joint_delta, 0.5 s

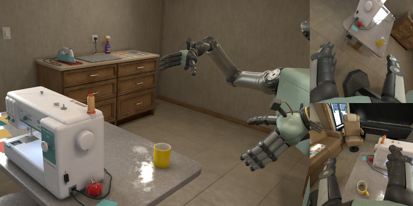R joints 41 72 -1 115 -58 27 168, 538 -246 461, 50 82 -26, 86 -48 13, 126, tips 0 -75 145, 23 74 147, 0 74 147, -23 74 147. L joints -6 74 64 144 -84 24 -131, 401 296 383, 64 -48 -60, -30 -88 38, 126, tips 0 76 145, 23 -74 147, 0 -74 147, -23 -74 147. Torso joints 680. Camera 723 1012 719, -7 -95 -32, -100 6 5

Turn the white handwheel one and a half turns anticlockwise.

R523498488495492501504500 L506510502496501507507500 T477
